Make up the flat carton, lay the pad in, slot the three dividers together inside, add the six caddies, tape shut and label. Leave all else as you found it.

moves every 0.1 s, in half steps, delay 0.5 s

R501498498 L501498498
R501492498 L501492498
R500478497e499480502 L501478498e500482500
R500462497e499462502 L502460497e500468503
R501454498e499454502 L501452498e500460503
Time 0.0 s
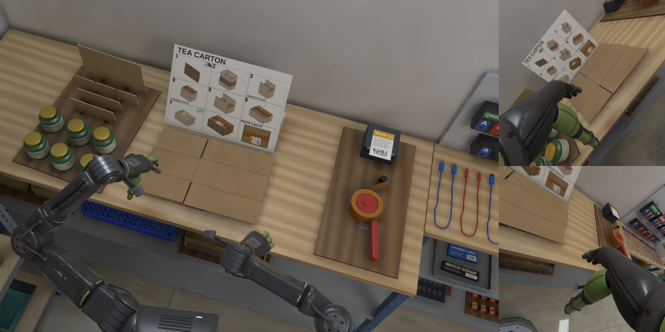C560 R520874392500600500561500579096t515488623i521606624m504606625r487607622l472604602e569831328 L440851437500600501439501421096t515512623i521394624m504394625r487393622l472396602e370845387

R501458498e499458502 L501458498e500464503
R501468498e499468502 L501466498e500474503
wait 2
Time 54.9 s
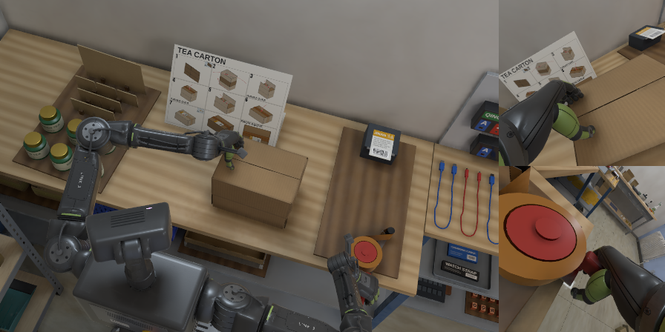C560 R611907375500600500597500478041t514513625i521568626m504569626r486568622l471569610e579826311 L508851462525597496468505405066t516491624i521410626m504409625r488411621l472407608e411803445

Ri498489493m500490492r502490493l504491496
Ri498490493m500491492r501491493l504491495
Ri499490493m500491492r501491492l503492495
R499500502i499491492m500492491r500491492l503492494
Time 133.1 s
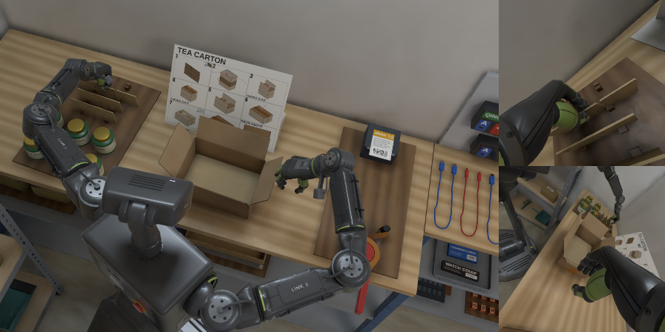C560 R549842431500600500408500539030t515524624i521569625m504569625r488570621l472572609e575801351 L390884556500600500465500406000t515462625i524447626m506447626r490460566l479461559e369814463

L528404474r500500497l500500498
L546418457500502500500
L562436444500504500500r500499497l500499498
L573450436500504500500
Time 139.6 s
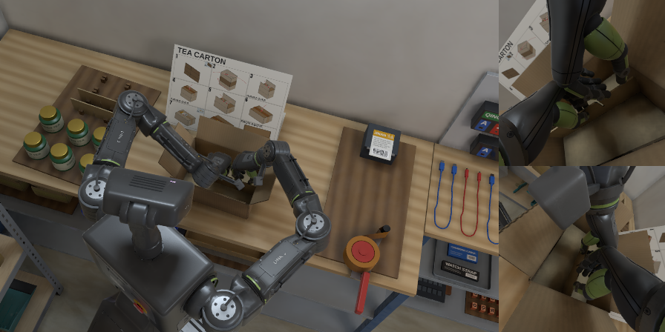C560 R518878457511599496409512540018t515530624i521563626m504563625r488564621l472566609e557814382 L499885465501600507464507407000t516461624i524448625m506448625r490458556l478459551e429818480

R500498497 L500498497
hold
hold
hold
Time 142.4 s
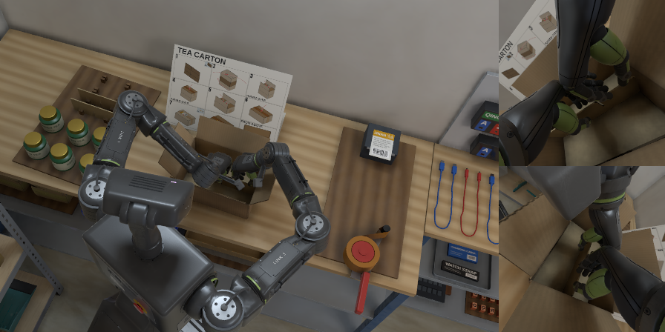C560 R518880457512599496409512540018t515530625i521563626m504563625r488564621l472566609e557815382 L499885464501600507464507407024t515473625i524434625m507433626r490459562l479461556e429818480

L500404500e489446501
L497394500e488440499
L483398505e470446499
L460410515e442458500
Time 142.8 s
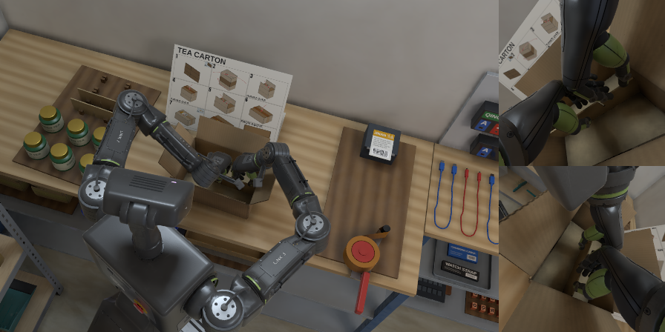C560 R518880457512599496409512540018t515530625i521563626m504563625r488564621l472566609e557815382 L499883464501600507464507407024t515473625i524434625m507433626r490459565l478460559e429816480

L438432527e416470497
L419460538
Rt501501501 L412480548
L414488555
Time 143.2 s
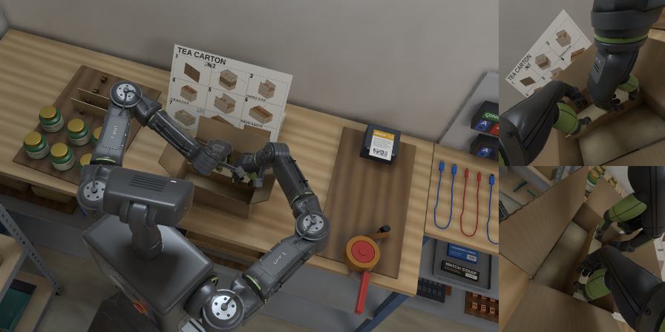C560 R518880457512599496409512540018t515530624i521563626m504563625r488564621l472566609e557815382 L499867465501600507464507407024t515473625i524434625m507433626r490459566l479460559e426806480

L412490558
L407490557
L402490553499500502500
L396490548
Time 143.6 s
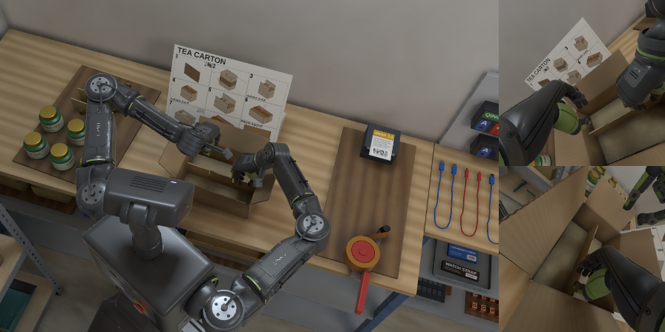C560 R518880457512599496409512540018t515530624i521563626m504563625r488564621l472566609e557815382 L486849470501600507464507407024t515473625i524434625m507433626r490459566l479460559e409800479

L392494540
L391500532498500499500
Rt500502499 L397504528
L403508530497500500500e439534419
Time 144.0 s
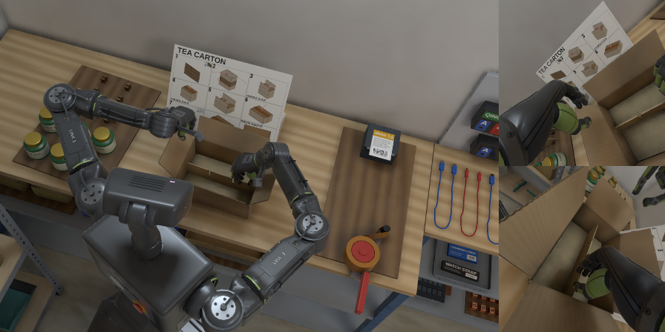C560 R518880457512599496409512540018t515530625i521563626m504563625r488564621l472566609e557815382 L467847483501600508464507407024t515473625i524434625m507433626r490459566l479460559e382805471

L411512539e459530435
L418516550497498500500e471522449
L419518558
L418518563497500500500
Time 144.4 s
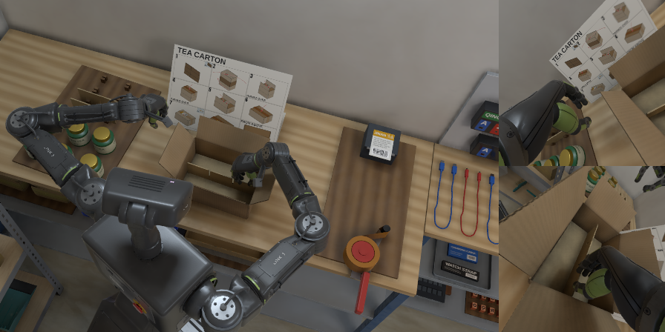C560 R518880457512599496409512540018t515530625i521563626m504563625r488564621l472566609e557815382 L443846492501600507464506407024t515473625i524434625m507433626r490459566l479460559e359812454

Rt501501500 L418516563496500502500
L419516564e498502496
L419518564499500502500e500504500
R501502496 L419518564497500500500e505506509
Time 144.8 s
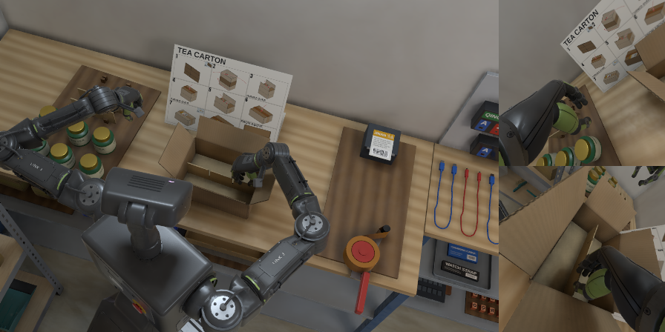C560 R518880457512599496409512540018t515531624i521563626m504563625r488564621l472566609e557815382 L426849500501600505464505407024t515473625i524434625m507433626r490459566l479460559e349818440

L422526561
L428542553499500502500
L439552542
L455552528
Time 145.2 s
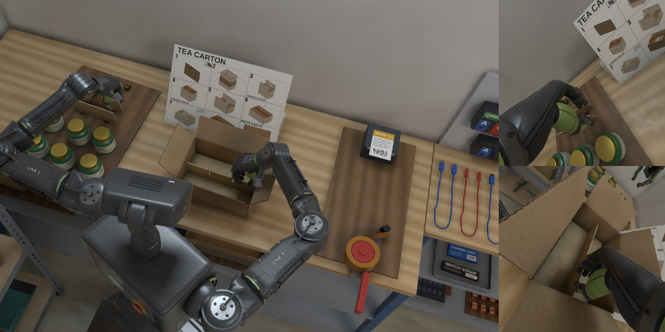C560 R518880457512599496409512540018t515530624i521563626m504563625r488564621l472566609e557816382 L408853514500600502465502407024t515473625i524434625m507433626r490459566l479460559e347819436

L472540513
hold
L500500497
hold
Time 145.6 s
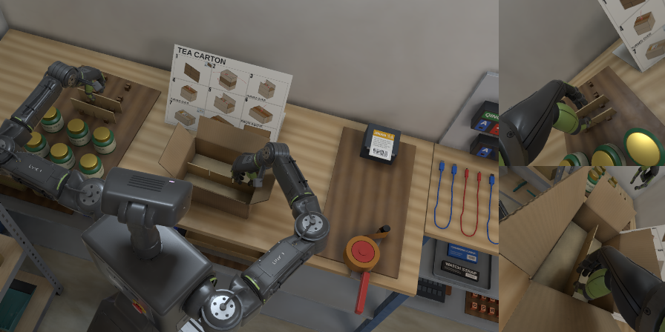C560 R518880457512599496409512540018t515531624i521563626m504563625r488564621l472566609e557815382 L388861529500600499465500407024t515473625i524434625m507433626r490459566l479460559e348819438

hold
L500520497
L497542498
Rt500500501 L497554498
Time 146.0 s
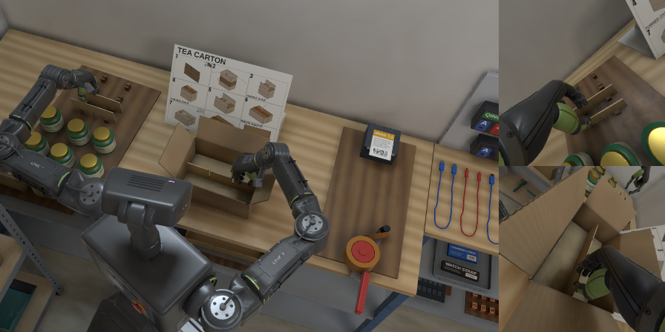C560 R518880457512599496409512540018t515531624i521563626m504563625r488564621l472566609e557815382 L381869533500600500465500406024t515473625i524434625m507433626r490459566l479460559e349818439

L500554497e503506502
L500544497
L501528498
Rt500500499 L501514496
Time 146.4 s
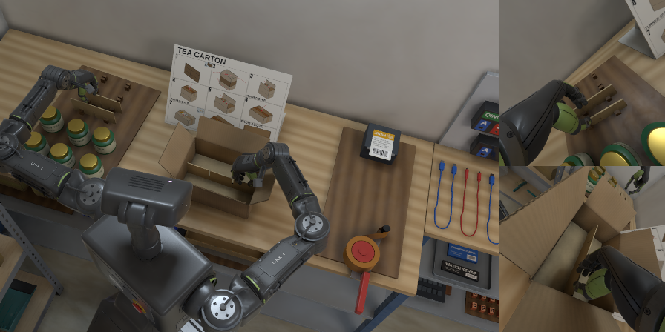C560 R518880457512599496409512540017t515531624i521563626m504563625r488564621l472566609e557815382 L381871533500600500465500406024t515473625i524434625m507433626r490459566l479460559e349818439

hold
hold
L501496498
Lt500494500i500505500m500506500
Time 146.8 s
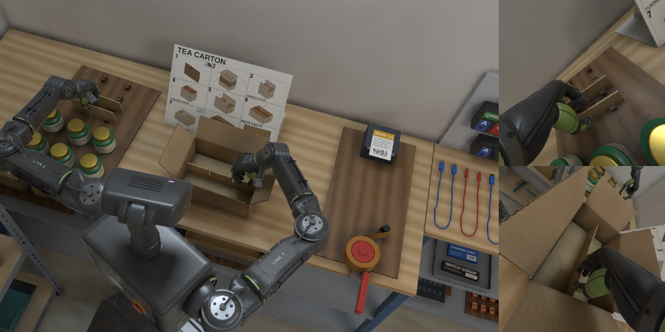C560 R518880457512599496409512540017t515531625i521563626m504563625r488564621l472566609e557815382 L381882533500600500465500406024t515473625i524434625m507433626r490459566l479460559e350819440

hold
L500496497501500498500t500494500i500506500
Lt500495500i500506500m499506500
Rt500499501 Lt500495500i500506500m500506500
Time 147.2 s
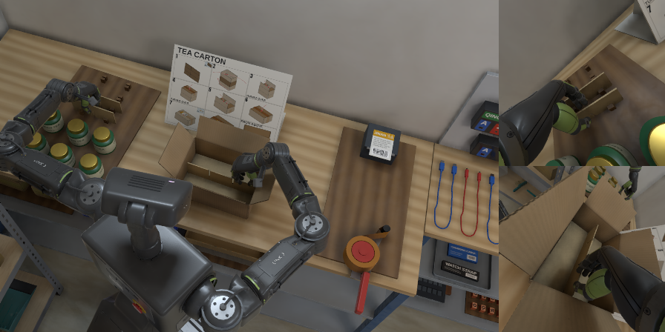C560 R518880457512599496409512540018t515531624i521563626m504563625r488564621l472566609e557816382 L381885533500600500465500406024t515473625i524434625m507433626r490459566l479460559e350819441

Lt500495500i500506500m500506500
Lt500495500i500506500m500506500
Lt500495500i500506500m500505500
Rt501500500 Lt500497499i500502499m500501499
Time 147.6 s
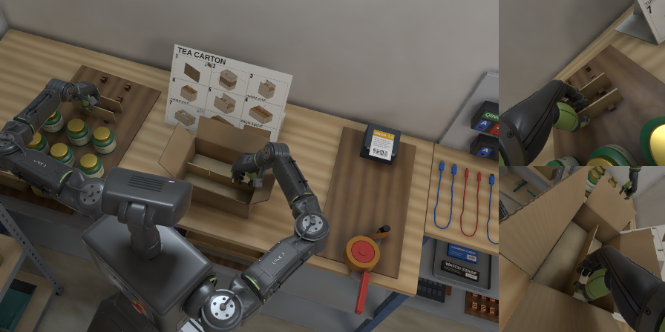C560 R518880457512599496409512540018t515530624i521563626m504563625r488564621l472566609e557816382 L381885533500600500465500406013t515467625i524439626m507439626r490459566l479460559e350819441

Lt501493497i499503498m500502498r500500499
Lt501488495i498504497m499504497r500500497l500500497
Lt502486495i498506498m499506497
L502494497t501488496i498507498r500500497
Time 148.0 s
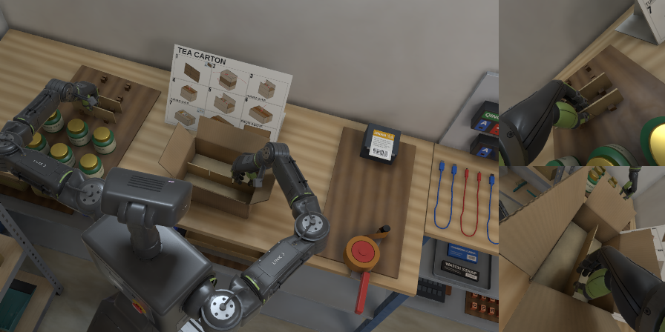C560 R518880457512599496409512540018t515530625i521563626m504563625r488564621l472566609e557815382 L381885533500600500465500406001t515462625i524446626m507446626r490459566l479460559e350819441

Rt500499500 L502480497r500500497l501499498
L500464497i499507497l501499498
L500438497r500500497l501499498
L501416496i499506497r500499497l500500498
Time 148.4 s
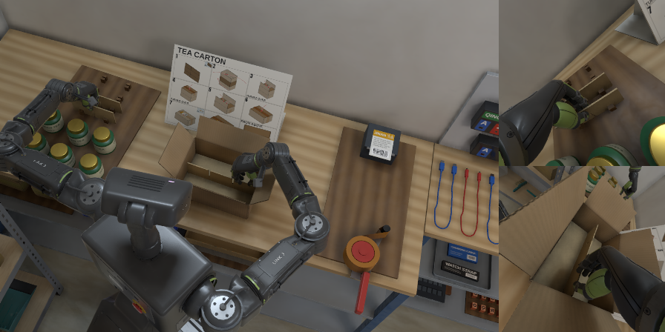C560 R518880457512599496409512540018t515530624i521563626m504563625r488564621l472566609e557815382 L381885533500600500465500406000t515460624i524446625m506446625r490459564l479460558e350819441

L504402495
L509398492500502500500r500499497l500500498e502502504
L528404481500510500500
L547414469500518500500
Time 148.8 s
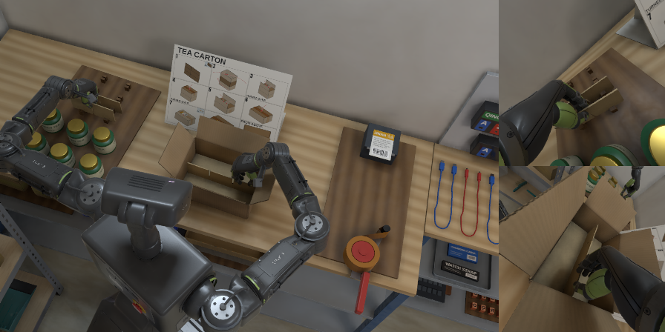C560 R518880457512599496409512540018t515530624i521563626m504563625r488564621l472566609e557815382 L381880533500600500465500406000t515460624i524447626m506447625r490459561l479460555e349819440

L566432458499524502500r500499499l500499499
L577448451500528500500
L582458447498530499500
L583460446498532499500
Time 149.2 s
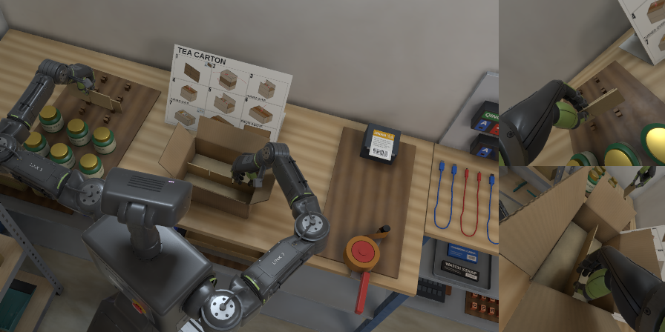C560 R518880457512599496409512540018t515530624i521563626m504563625r488564621l472566609e557816382 L382859532500600501464501407000t515460624i524447625m506447625r490459558l479459553e349819439

L585462447500532500500e512502520
L585464447500530500500
L586470445498530499500
L586478443498532499500
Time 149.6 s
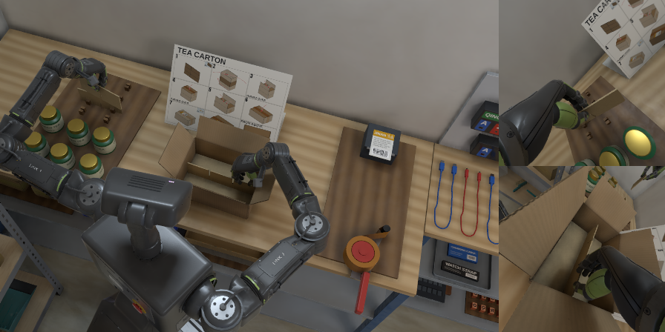C560 R518880457512599496409512540018t515530624i521563626m504563625r488564621l472566609e557816382 L397846523500600501447501415000t515460624i524447625m506447625r490458557l478458552e349818440

L587484444500532500500
L588490442500532500500
L590494444500532500500
L588496442498534499500
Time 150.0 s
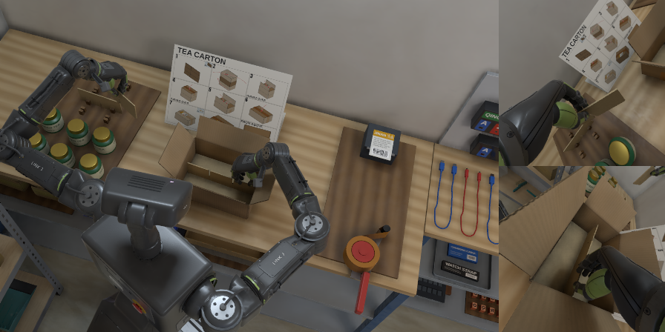C560 R518880457512599496409512540018t515530624i521563626m504563625r488564621l472566609e557816382 L415838512500600500429500430000t515460624i524447625m506447625r490458557l478458552e351818443

L588498442498534499500
L588498442501532498500
L588498442501532498500
L589496445500532500500
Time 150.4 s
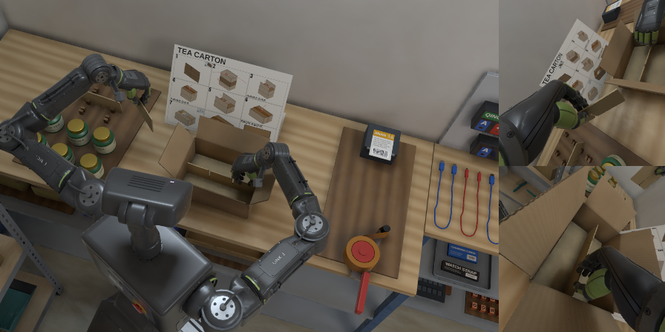C560 R518880457512599496409512540018t515530624i521563626m504563625r488564621l472566609e557816382 L432836502500600500416500446000t515460624i524447625m506447625r490458557l478458552e355814449

L589498445500532500500e559474544
L588498442498532499500e564470542
L588496442500532500500
L587498444500532500500
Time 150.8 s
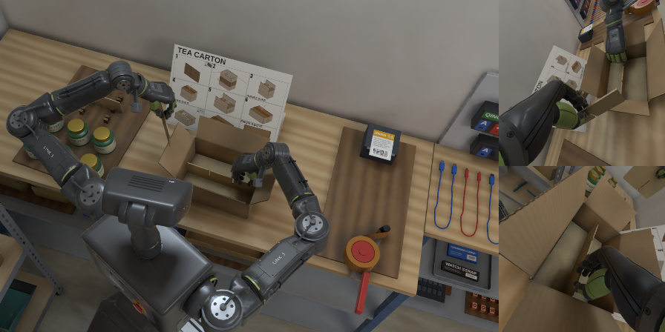C560 R518880457512599496409512540018t515530624i521563626m504563625r488564621l472566609e557816382 L452836490500600500405500469000t515460624i524447625m506447625r490458557l478458552e362810458

L574498451501526498500
L555498462500520497500
Rt500500501 L530496478500512497500
L509498492
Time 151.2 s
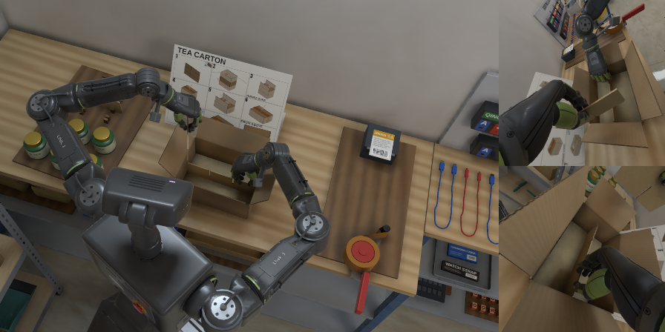C560 R518880457512599496409512540018t515530624i521563626m504563625r488564621l472566609e557815382 L473836477500600500400500496000t515460624i524447625m506447625r490458557l478458552e375805467

L500498497500500500500
hold
Rt501499500 L500502497
L500518500501498496500
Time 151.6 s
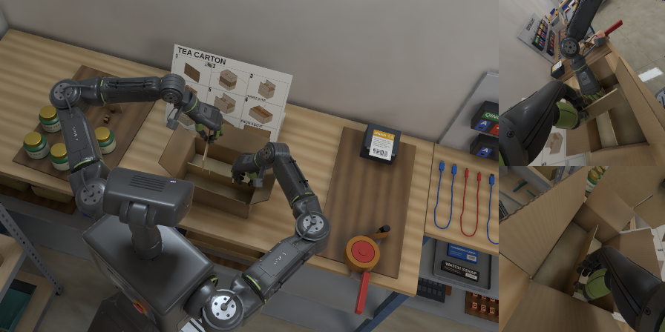C560 R518880457512599496409512540018t515530624i521563626m504563625r488564621l472566609e557815382 L488836468500600500401500514000t515460624i524447625m506447625r490458557l478458552e390801475

L500538500501498493500
L500558500502498494500e485518496
L498570499502500497500e490516497
L500574497501502498500
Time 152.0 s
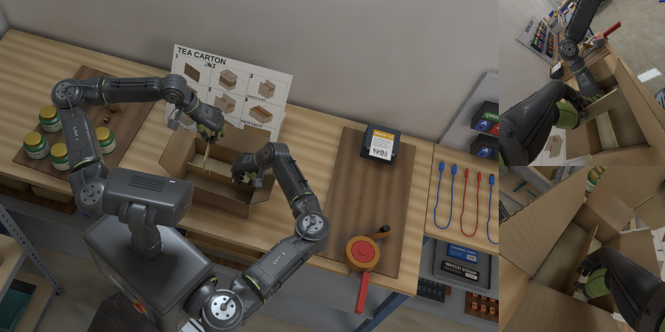C560 R518880457512599496409512540018t515530625i521563626m504563625r488564621l472566609e557815382 L488836468500600500401500515000t515460624i524447625m506447625r490458557l478458552e391801475

L501574498500504500500
L501564498500512500500
L500550497500522500500
L500532497500526500500
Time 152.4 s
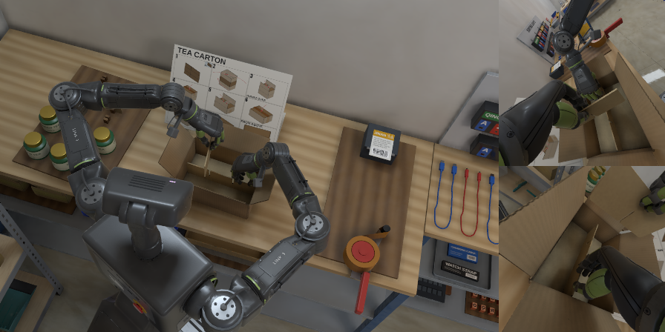C560 R518880457512599496409512540018t515530625i521563626m504563625r488564621l472566609e557815382 L488846468504600501401504514000t515460624i524447625m506447625r490458557l478458552e389804474

L501516496501524498500
L501506496501514498500
Rt500500499
hold
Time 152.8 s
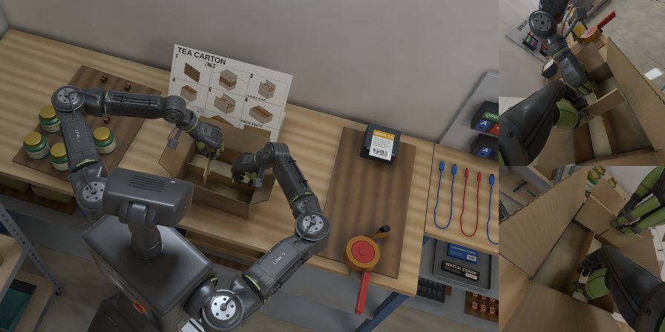C560 R518880457512599496409512540018t515530625i521563626m504563625r488564621l472566609e557815382 L488861469504600501402504520000t515460624i524447625m506447625r490458557l478458552e389809475

L501496498
hold
L500500497
Rt500501500i500498499 L500506497
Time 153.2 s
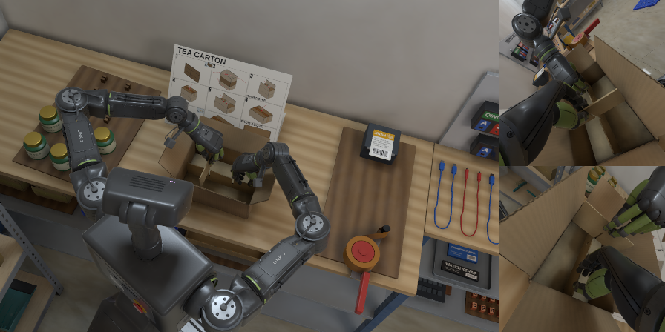C560 R518880457512599496409512540018t515530625i521563626m504563625r488564621l472566609e557815382 L488865468505600500406504534000t515460624i524447625m506447625r490458557l478458552e390811475

Rt501506499i500496499m500499500 L498514499
R500498497t501508499i500496499m500498500 L501520498
R500486497t501508498i500497499m500498499 L500524497
R500472497t499497501i500503501m500501500 L500528497
R501452496t499494502i500504501 L500532497
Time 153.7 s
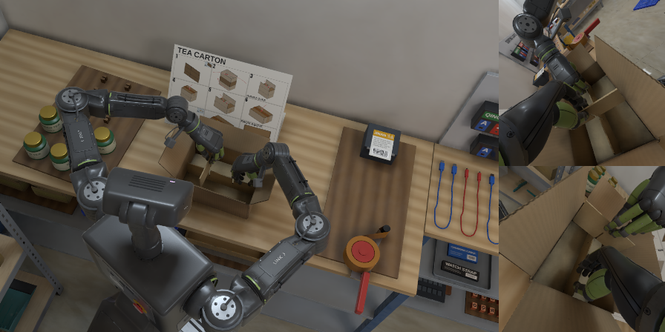C560 R518880457512599496409512540018t515530624i521563626m504563625r488564621l472566609e557815382 L488865469505600500406504534000t515460624i524447625m506447625r490458557l478458552e390811475

R501438496 L498536496
R505430497e501460498 L498532496e508502503
R509432495 L498524496e506498502
R507454495 L500514497e504506501
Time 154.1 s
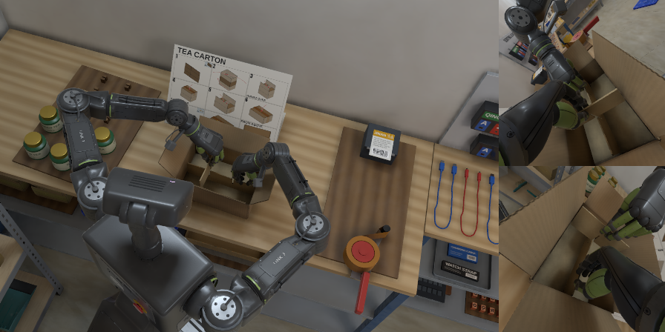C560 R518880457512599496409512540009t516536623i521559624m504562625r488564621l472566609e557815382 L489869469505600500406504533000t515460624i524447625m506447625r490458557l478458552e390812476

Le504506501
hold
hold
hold
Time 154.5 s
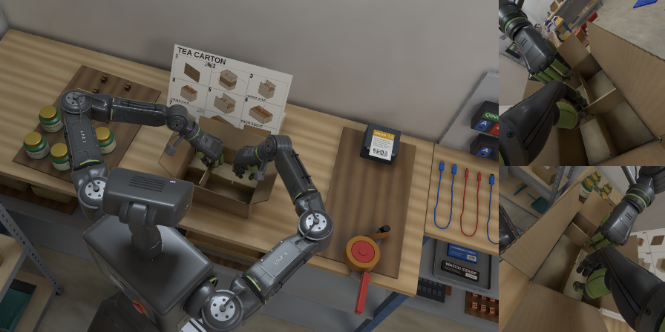C560 R518870457511599496409512540017t515531625i521563625m504563625r488564621l472566609e558809381 L488875469505600500406505533000t514460624i524447625m506447625r490458557l478458552e391814476

hold
R502498497
hold
hold
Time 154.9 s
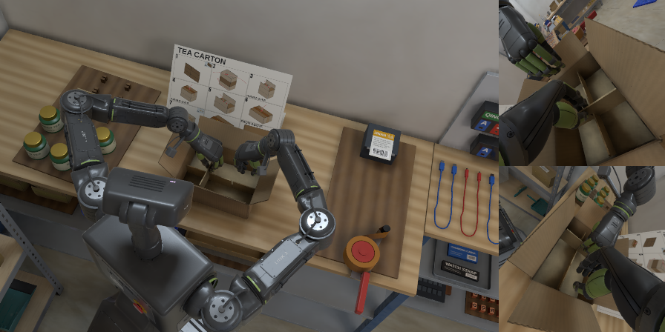C560 R519862457511599496409512540018t515530625i521563625m504563625r488564621l472566609e558805380 L488878469505600500406505533000t514460624i524447625m506447625r490458557l478458552e392814476

hold
L500498497
Lt503488495m500507496r499499499l500500499
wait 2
R516488480502500501500 Lt501492498i499503499m499504498
R534474463502500504500 L498500496t500499500i500501500m499501500
R552462450502502507500 Lt500502500i500498500m500498500l500500501
R560456440502500507500e541486438 L497498498t500504500i500496500m500496500
R565454437502500507500e539482431 Lt500506500i501492501m500492500r500501502
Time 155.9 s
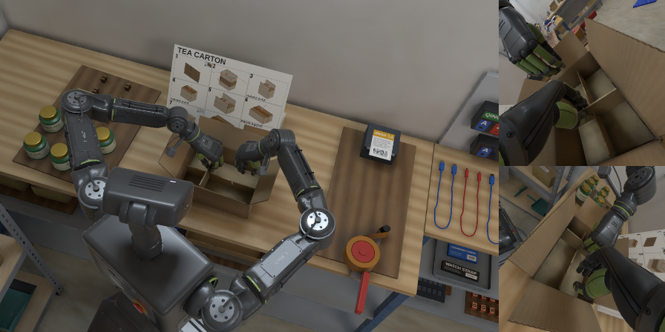C560 R520862457511599496409512540018t515530625i521563625m504563625r488564621l472566609e558806380 L488878469505600500406504533000t515460624i524447625m507447625r490457556l478458551e392814476

R565452437502500507500 L497492498t500506500i500493500r501502503l501502503
R563452435502500507500 L497474498t500503500m500496500r501502507l501502506
R562452437502500507500 L497460498502500501500r500500505l501501503
R555460446501500506500 L497464498502502507500r500501503l500500502
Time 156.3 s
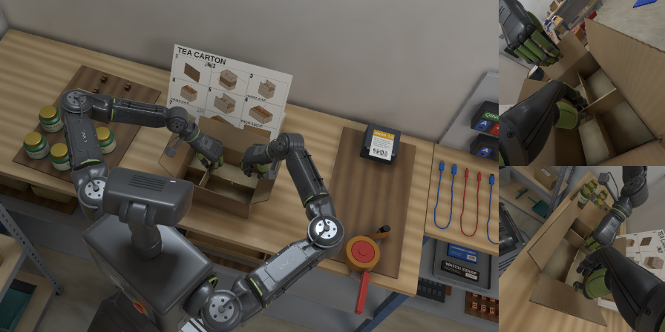C560 R526858450509600497409509540018t515530625i521563625m504563625r488564621l472566609e564805373 L488878469505600500406505533001t515462624i524447625m507446625r489457556l478458551e391814476

R542470459501500506500e510490465 L496472499503502512500r500500502l500500502
R523484477e505492481 L493486499502502517500r500500502l500500502
R506494492e501498496 L493496499504502518500r500500502
Re499502504 L496500499503502512500r500500502l501500502
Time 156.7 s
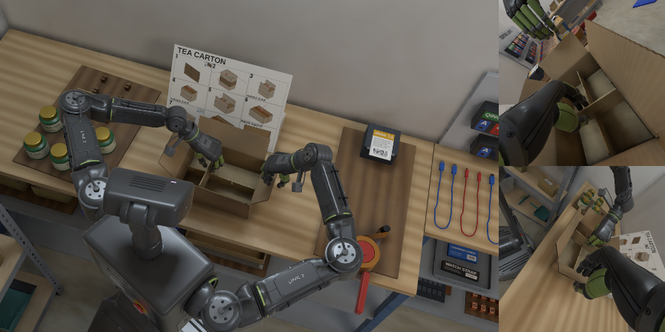C560 R538849439504600499409504540018t515530625i521563625m504563625r488564621l472566609e572802357 L488877469505600500406504533013t515467624i524440625m507439625r490458558l478460553e390814475

hold
hold
Lr500501501l500501501
hold
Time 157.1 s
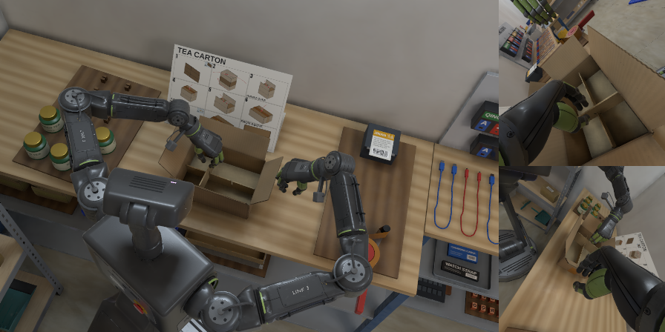C560 R549841429500600501408500540018t515530625i521563625m504563625r488564621l472566609e575801348 L486870469497600502406496535014t515467624i524439625m507439625r490459563l478460557e392811476

hold
L498498499
hold
L497498498
hold
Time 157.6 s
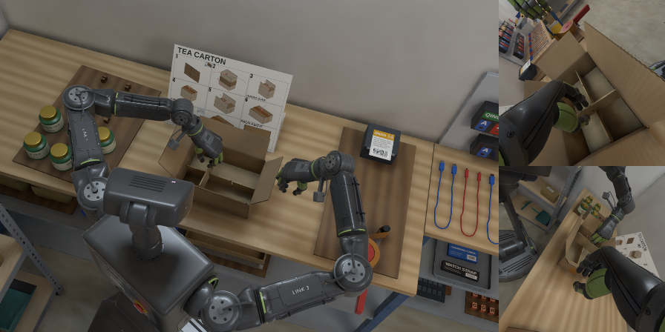C560 R549841429500600500408500540018t515530625i521563625m504563625r488564621l472566609e575801348 L486870469491600503407491535014t515467624i524439625m507439625r490460566l479461559e394810477

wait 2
L500506497
L500516497
L498520499
L498520499
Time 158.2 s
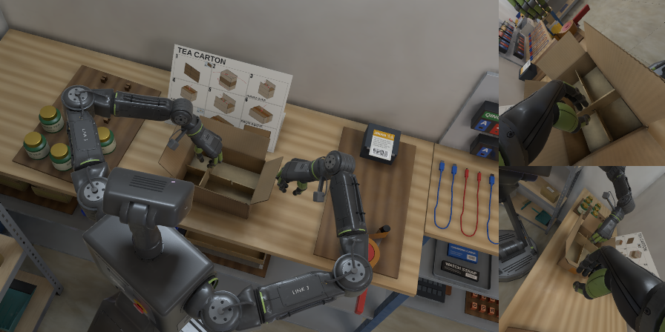C560 R549841429500600500408500540018t515530625i521563625m504563625r488564621l472566609e575801348 L485870469492600503407491535014t515467624i524439625m507439625r490460566l478461560e394810477

R500498497 L498528499500500500500i500499501
L498530499
L497526498
L497520498m499498502
hold
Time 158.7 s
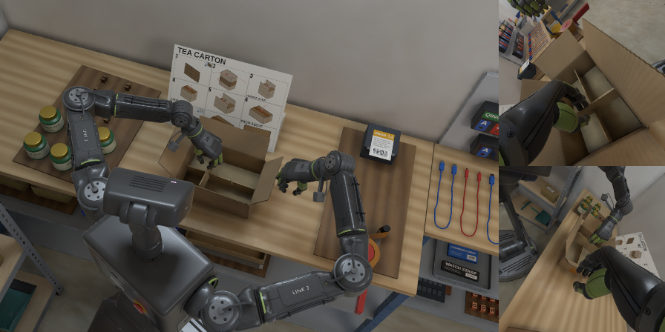C560 R549841429500600500408500540018t515530625i521563625m504563625r488564621l472566609e575801348 L485873469492600503407491535013t515467624i524439625m507439625r490460566l478461560e394811477

L498506496i500499501m500497502
Li500499500
hold
Li500500499m500497501
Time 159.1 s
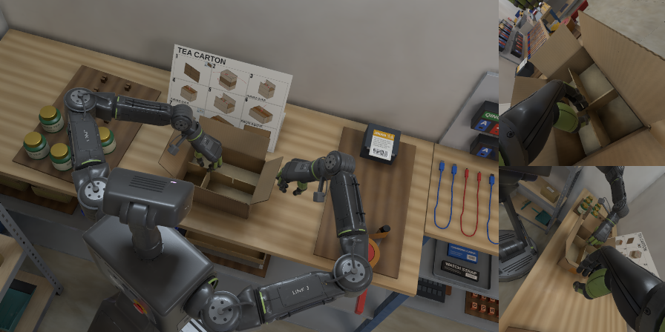C560 R549841429500600500408500540018t515530625i521563625m504563625r488564621l472566609e575801348 L485878469492600503407492535013t515468624i524439625m507440624r490460566l478461560e394813477

L498494499t500510500i500491500m500486501
R500498497 L497480498t500515500i500486500m500478500
L500458497i500487500m500480499
L501432496m500494499e497474498
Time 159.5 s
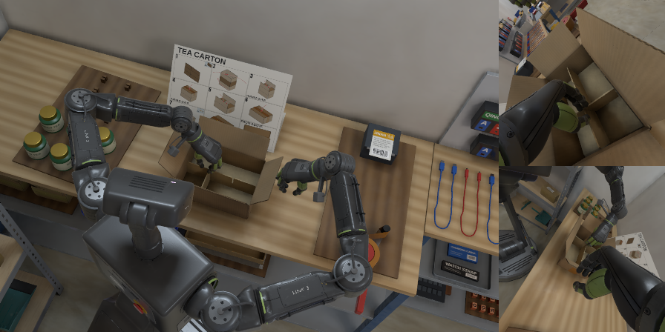C560 R549841429500600500408500540018t515530625i521563625m504563625r488564621l472566609e575801348 L485879469492600503407492535014t515468624i524438626m506440625r490460566l478461560e394814477

L497410498m500502500e497466498
L492398501m500505500e491466495
L475402509
L447424519
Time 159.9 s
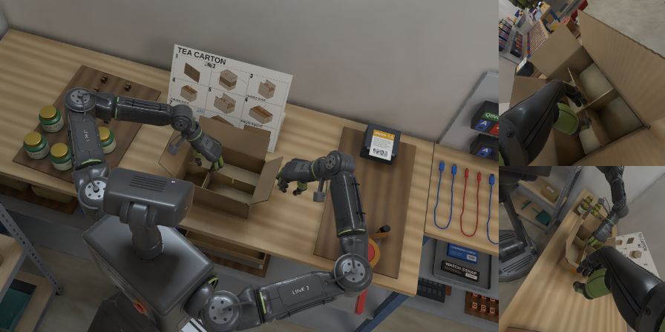C560 R549841429500600500408500540018t515530625i521563625m504563625r488564621l472566609e575801348 L485877469492600503407491535037t515478624i524428626m506424626r490460566l478461560e394813477

L420450531
L406470536
L402482540
L402488540
